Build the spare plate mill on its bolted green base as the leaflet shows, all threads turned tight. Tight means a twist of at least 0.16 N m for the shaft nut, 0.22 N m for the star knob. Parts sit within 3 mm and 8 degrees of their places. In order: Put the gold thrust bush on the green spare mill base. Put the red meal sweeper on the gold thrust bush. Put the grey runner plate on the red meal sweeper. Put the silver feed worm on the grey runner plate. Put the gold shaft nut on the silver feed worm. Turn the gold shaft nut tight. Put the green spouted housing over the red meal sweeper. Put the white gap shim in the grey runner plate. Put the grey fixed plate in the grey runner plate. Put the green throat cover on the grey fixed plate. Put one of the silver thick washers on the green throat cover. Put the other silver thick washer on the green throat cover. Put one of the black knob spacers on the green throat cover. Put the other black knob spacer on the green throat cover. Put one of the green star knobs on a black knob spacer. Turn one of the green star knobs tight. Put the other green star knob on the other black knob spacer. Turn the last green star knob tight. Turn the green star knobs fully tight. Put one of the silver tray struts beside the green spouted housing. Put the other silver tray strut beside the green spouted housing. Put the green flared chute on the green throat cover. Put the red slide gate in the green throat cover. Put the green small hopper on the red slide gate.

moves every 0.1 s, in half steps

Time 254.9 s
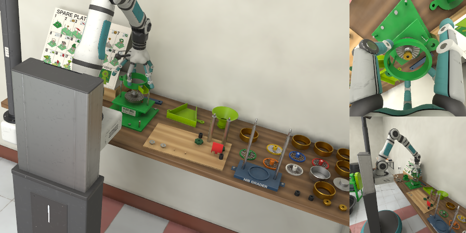C532 R487738695500600500540500592105t500439647i597469642m536549647r464548646l405469643e459615616

R500500497498498499500
R500504497r507488499
R500508497
R501508498
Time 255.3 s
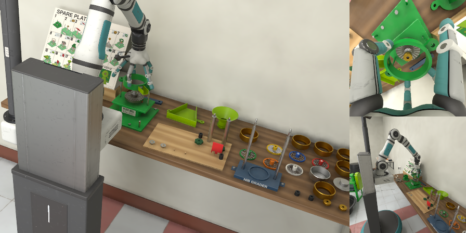C532 R487739695501600500539500592105t500439647i597469642m536549647r464548646l405469643e459616617

R501508498
R501504498
hold
hold
R501512496
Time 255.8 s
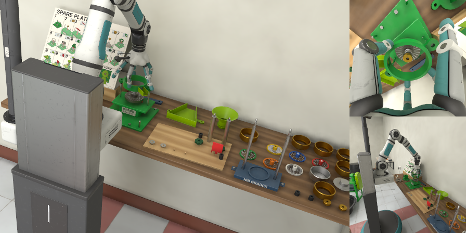C532 R487740695501600500539500592105t500439647i597469642m536549647r464548646l405469643e459616618

R501530496
R501540498
R501542498
R500544497
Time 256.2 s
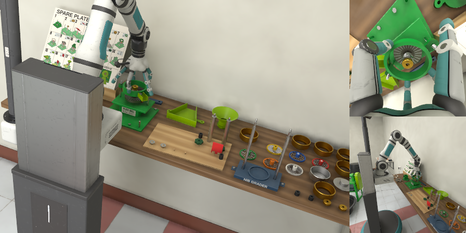C532 R487748695501600499539500592105t500439647i597469642m536549647r464548646l405469643e461619623

R501544496
R500542497
R500540497
R501530498
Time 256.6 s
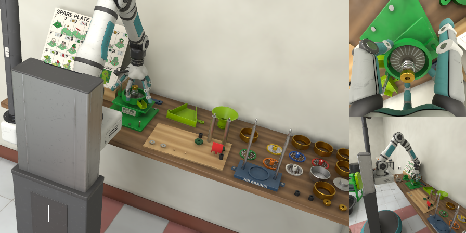C532 R487758695501600499539500592105t500439647i597469642m536549647r464548646l405469643e463622628

R503518497
hold
hold
hold
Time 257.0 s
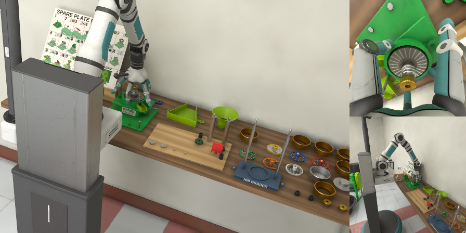C532 R487761695501600500539500592105t500439647i597469642m536549647r464548647l405469643e463623630

hold
R501498498t500507500m496494500r504494500l498499499
Rt500501500m500500501r500500501l499500500
Rt500499500m500501500r500501500
Rm500501500
Rt500499500m501500500r500500499
Rt500499500i501500499m501501500r499501500l498499499
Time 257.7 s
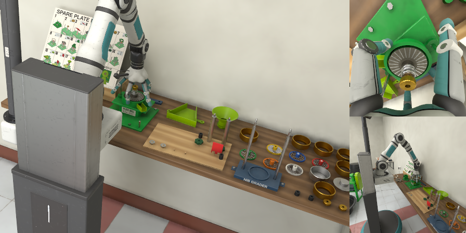C532 R487761695501600500539500592109t500436647i597469642m537551647r463550646l406470644e463623630

Rt500496500i503499498m503503500r497504500l496498497
hold
Rt500498500i506498495l492497495
Ri509497493r500501500l489497492
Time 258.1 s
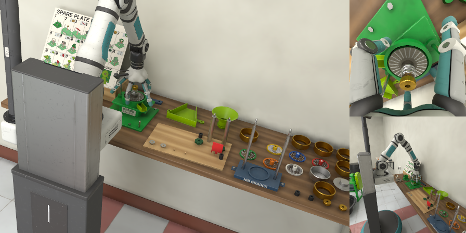C532 R487761695501600500539500592117t500433647i601467639m539553647r460553647l400467640e463623630

R498484499i510497492l489497492
R497458497i509497493l491497492
R484430497t500497500i506498495m502503500r498503500l493498494
R466414497t500493500m504506500r496505500
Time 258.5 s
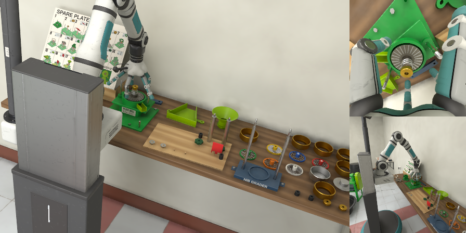C532 R485751695501600500539500592120t500432647i612464630m540555647r460555647l391464633e461620625

R443414496t500490500i502499498m505508500r494508500
R423424494t500489500m506509500r494509500
R406448493
R396476492500498503500
